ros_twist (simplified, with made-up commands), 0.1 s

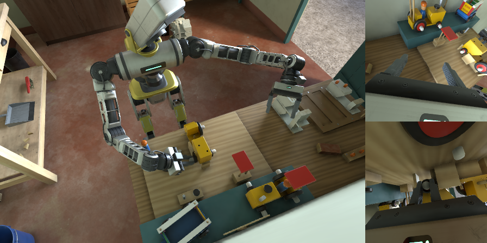R 499 23 71, 1 78 -62, -100 2 0, 18. L 494 436 218, 62 -48 -62, -61 -79 0, 90. Base. Camera 809 -86 918, -52 15 -84, 34 94 -5

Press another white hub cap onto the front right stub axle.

right_twist: {linear: {x: 0.000, y: 0.000, z: 0.000}, angular: {x: 0.00, y: 0.00, z: 0.00}}
right_gripper: {position: 0.033}
left_twist: {linear: {x: 0.000, y: 0.000, z: 0.000}, angular: {x: 0.00, y: 0.00, z: 0.00}}
left_gripper: {position: 0.090}
cmd_vel: {linear: {x: 0.000, y: 0.000}, angular: {z: 0.00}}
